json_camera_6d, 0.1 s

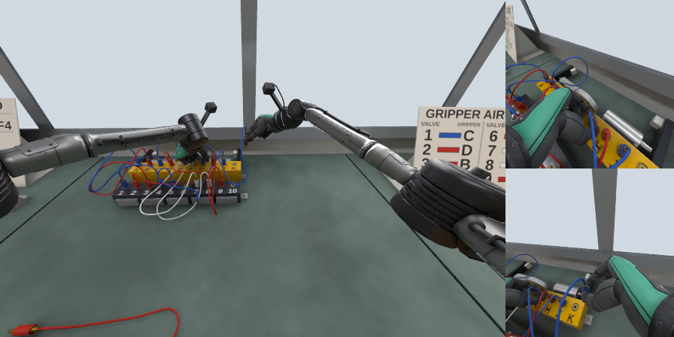R -20 -105 631, -70 60 39, -4 -58 81, 3, tips 16 32 124, 17 56 126, 7 45 63, -10 43 56, -22 42 51. L -182 -37 646, 25 47 85, 89 23 -39, 11, tips 15 -27 124, 15 -64 124, 6 -43 74, -10 -41 63, -22 -39 58. Base. Camera 430, 1 -82 -58
{"right": {"position": [-0.020, -0.105, 0.631], "rotation": [-0.715, -0.552, -0.429, -0.039, -0.582, 0.812], "gripper": 0.003, "thumb": [0.016, 0.032, 0.124], "index": [0.017, 0.056, 0.126], "middle": [0.007, 0.045, 0.063], "ring": [-0.010, 0.043, 0.056], "little": [-0.022, 0.042, 0.051]}, "left": {"position": [-0.182, -0.037, 0.646], "rotation": [0.375, -0.854, 0.360, 0.893, 0.229, -0.388], "gripper": 0.011, "thumb": [0.015, -0.027, 0.124], "index": [0.015, -0.064, 0.124], "middle": [0.006, -0.043, 0.074], "ring": [-0.010, -0.041, 0.063], "little": [-0.022, -0.039, 0.058]}, "base": [0.000, 0.000, 0.000]}

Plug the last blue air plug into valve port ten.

{"right": {"position": [-0.020, -0.105, 0.632], "rotation": [-0.715, -0.552, -0.429, -0.039, -0.581, 0.813], "gripper": 0.000, "thumb": [0.017, 0.047, 0.119], "index": [0.019, 0.040, 0.119], "middle": [0.007, 0.045, 0.063], "ring": [-0.010, 0.043, 0.056], "little": [-0.021, 0.042, 0.051]}, "left": {"position": [-0.183, -0.038, 0.646], "rotation": [0.371, -0.801, 0.469, 0.915, 0.231, -0.330], "gripper": 0.015, "thumb": [0.015, -0.026, 0.124], "index": [0.014, -0.071, 0.125], "middle": [0.006, -0.044, 0.077], "ring": [-0.010, -0.041, 0.065], "little": [-0.022, -0.040, 0.059]}, "base": [0.000, 0.000, 0.000]}
